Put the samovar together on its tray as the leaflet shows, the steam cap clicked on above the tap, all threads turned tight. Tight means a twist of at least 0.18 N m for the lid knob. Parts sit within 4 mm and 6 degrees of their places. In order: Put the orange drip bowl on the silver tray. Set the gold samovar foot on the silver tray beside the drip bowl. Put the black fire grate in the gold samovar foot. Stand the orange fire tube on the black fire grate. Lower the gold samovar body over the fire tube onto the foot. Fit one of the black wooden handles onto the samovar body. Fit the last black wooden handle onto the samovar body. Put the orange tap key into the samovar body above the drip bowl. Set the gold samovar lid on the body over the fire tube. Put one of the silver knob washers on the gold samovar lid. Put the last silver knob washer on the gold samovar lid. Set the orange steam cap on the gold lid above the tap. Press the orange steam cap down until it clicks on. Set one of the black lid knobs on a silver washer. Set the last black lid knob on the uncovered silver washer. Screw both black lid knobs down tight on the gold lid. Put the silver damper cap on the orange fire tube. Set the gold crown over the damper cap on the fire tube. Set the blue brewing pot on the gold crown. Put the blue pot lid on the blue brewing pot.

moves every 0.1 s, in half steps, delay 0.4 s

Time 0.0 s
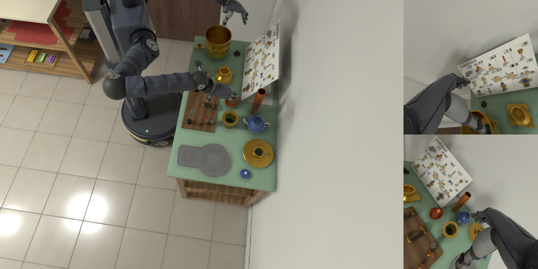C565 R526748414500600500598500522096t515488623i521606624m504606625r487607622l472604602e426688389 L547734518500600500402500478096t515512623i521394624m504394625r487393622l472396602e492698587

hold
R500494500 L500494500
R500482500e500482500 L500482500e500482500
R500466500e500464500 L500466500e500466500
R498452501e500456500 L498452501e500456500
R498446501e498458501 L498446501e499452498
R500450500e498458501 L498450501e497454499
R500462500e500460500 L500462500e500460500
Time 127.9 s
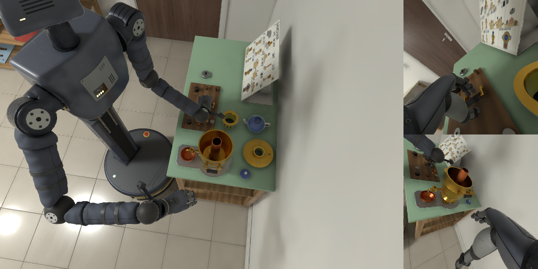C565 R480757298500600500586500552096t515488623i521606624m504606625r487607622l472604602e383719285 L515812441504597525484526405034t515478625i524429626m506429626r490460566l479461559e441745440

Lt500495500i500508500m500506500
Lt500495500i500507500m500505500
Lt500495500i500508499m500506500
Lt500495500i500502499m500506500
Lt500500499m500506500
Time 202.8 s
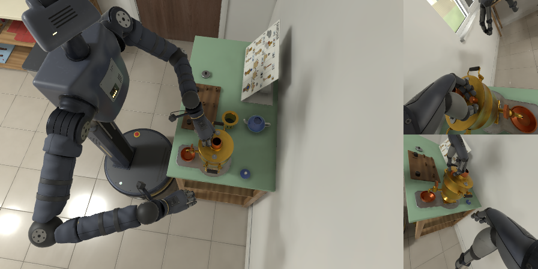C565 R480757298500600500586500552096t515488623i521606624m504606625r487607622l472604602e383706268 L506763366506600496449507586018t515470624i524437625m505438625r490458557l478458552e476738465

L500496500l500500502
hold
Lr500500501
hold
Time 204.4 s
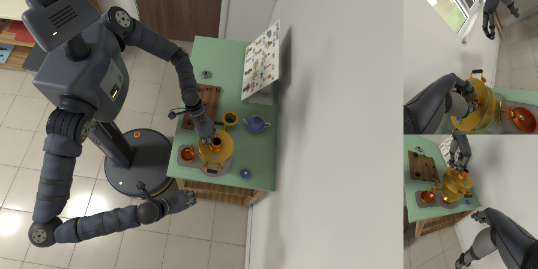C565 R480757298500600500586500552096t515488623i521606624m504606625r487607622l472604602e383706268 L507758366506600496449507586007t515465625i524442625m506442625r490460566l479461560e478736465

L496514501t500503501m500499500
L499520503
L501520502
L501522502m500499501
L503526501
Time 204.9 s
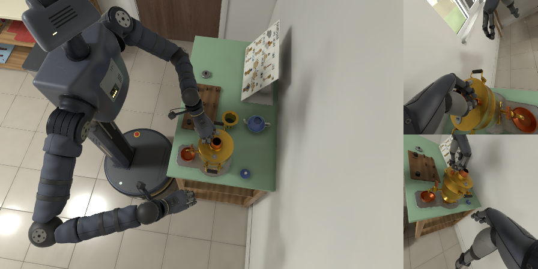C565 R480757298500600500586500552096t515488623i521606624m504606625r487607622l472604602e383706268 L506758366506600496449507586002t515461624i524444626m506445626r490460566l479461560e478736465

L503528503i500500499
L503528503t500499500m500497502
Lm501497503
Lm501496503
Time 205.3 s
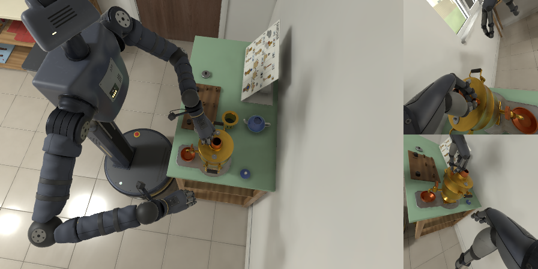C565 R480757298500600500586500552096t515488623i521606624m504606625r487607622l472604602e383706268 L506761366507600495449508586003t515463624i524444626m506446624r490460567l478461560e477737465

Lt500496499m500497502r500500499l500500499
Lt500492498i499502500m500500501r500500497l501500498
Lt501491497i499503499m500501500l501500497
Lt501491497r500500497
L501520504i500503499r500500497l501500497
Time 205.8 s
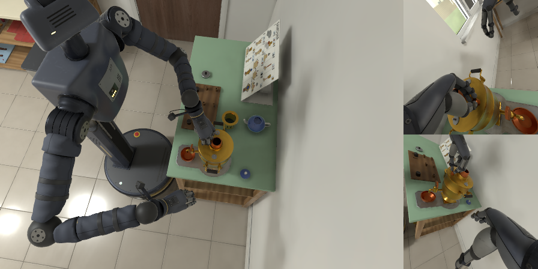C565 R479757298500600500586500552096t515488623i521606624m504606625r487607622l472604602e383706268 L506761366508600494449509586003t515463624i524444625m506446623r490460566l478461560e477738465

L499508503r500500497
L501496502t501491497i500503499m500503500r500500497l501499498
L503484501r500500497l500500498
L500480500t501494498l500500498
Lt500497499i499502499m500499500r500499497l500500498
L500494500t500501501i499500500m500498501r500499499l500499499
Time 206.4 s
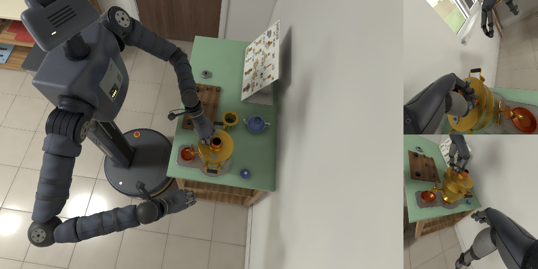C565 R480757298500600500586500552096t515488623i521606624m504606625r487607622l472604602e383706268 L506761366507600495449508586000t515459623i523446625m506445623r490460562l479461556e477738465

Lt499506502i500498501m500498501r500500504l500501504
Ll500501504
Lm500499501
Lr500500502l500500502
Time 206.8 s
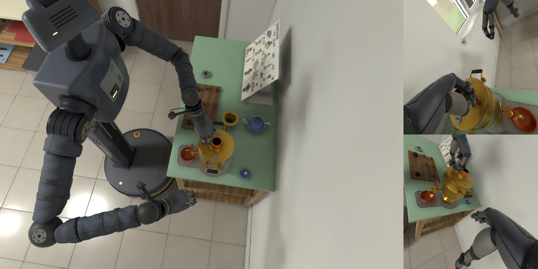C565 R480757298500600500586500552096t515488623i521606624m504606625r487607622l472604602e383706268 L506758366506600496449507586000t516456622i523446624m507446624r490460558l479460553e478736465

Lr500500502
Ll501500502
Lr500500502
Lt500501500i500499500m500499500
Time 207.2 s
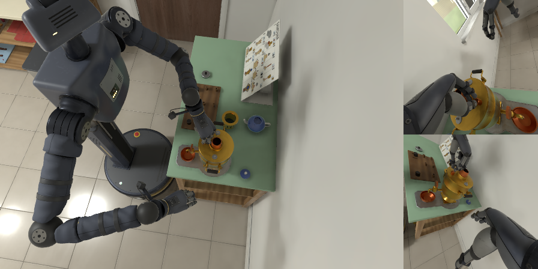C565 R480757298500600500586500552096t515488623i521606624m504606625r487607622l472604602e383706268 L507758366506600496449507586002t515461624i523444625m507445625r490460563l479461557e478736464

L487490500t500510500i500491500m500491500l500500501
L466474500t500518500i500483500m500484500
L437486508497498499500m500484500
L413516522495496497500i500490500
L414540551495496497500e446530566
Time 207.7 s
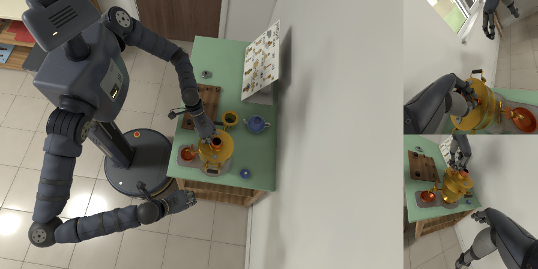C565 R480757298500600500586500552096t515488623i521606624m504606625r487607622l472604602e383706268 L506758366506600496449507586003t514462624i523444625m507444625r491460565l479461559e478736464

L437548584495496497500
L458554604494496500500
L468560607494498500500
L477566602496498499500
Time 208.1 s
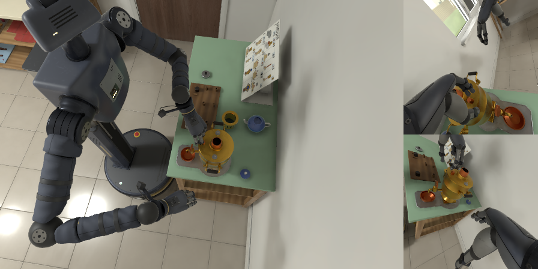C565 R480758297500600500586500552096t515488623i521606624m504606625r487607622l472604602e383706268 L492758369508599493448510585037t514479624i524427625m507427625r491460565l479461559e471741471

L486574597496496499500
L499582589495496497500
L512592582495496497500
L520596575495498497500
